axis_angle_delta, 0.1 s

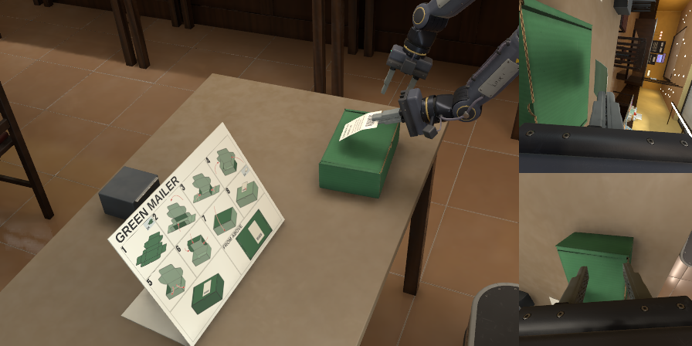R 543 -225 153, 31 21 -93, -95 -1 -32, 49. L 562 -67 172, 94 0 -34, 34 0 94, 0. Base. Camera 366 1234 1093, 29 -71 -64, -94 -32 -8

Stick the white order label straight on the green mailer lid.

right position: 0.0 0.0 0.0; rotation: 0.76 -0.63 0.16 0.1
left position: 0.0 0.1 0.0; rotation: -0.02 0.39 -0.92 0.1
base: 0.0 0.0 0.0
